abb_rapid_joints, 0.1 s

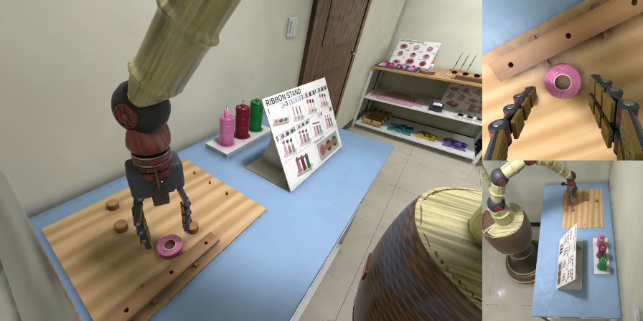R joints -21 27 35 81 0 37 51, 592 221 853, -1 0 -100, 49 87 0, 70. Torso joints 243. Base. Camera 288 416 1262, 44 -70 -55, -83 -56 5
MoveAbsJ [-21.4,27.2,34.8,81.4,0.2,36.6,50.6], vmax, fine, tool0;
g_MoveTo 69.8;
Set_torso [242.6];
Set_base [0.0,0.0,0.0];

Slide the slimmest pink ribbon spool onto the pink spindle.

MoveAbsJ [-21.5,28.6,35.4,80.8,0.2,35.3,50.9], vmax, fine, tool0;
Set_base [-0.1,-0.1,0.0];
